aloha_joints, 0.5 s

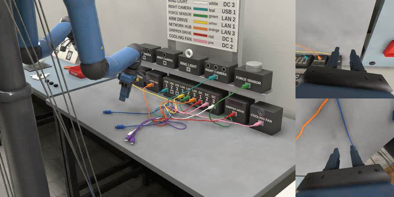R joints -26 2 90 17 -94 -94, 372 -2 76, -17 24 -96, -85 -52 2, 34. L joints 29 -13 122 13 -93 -39, 391 328 175, 34 -8 -94, 23 97 0, 34. Torso joints 835. Base. Camera -462 -1209 654, 58 72 -38, 76 -64 -5
[0.501, -0.222, 2.121, 0.230, -1.630, -0.684, 0.36, -0.451, 0.031, 1.569, 0.297, -1.645, -1.647, 0.36, 0.835, 0.000, 0.000, 0.000]

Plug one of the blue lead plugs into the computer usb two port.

[0.501, -0.221, 2.121, 0.230, -1.630, -0.684, 0.36, -0.581, -0.029, 1.601, 0.429, -1.654, -1.754, 0.36, 0.835, 0.000, 0.000, 0.000]
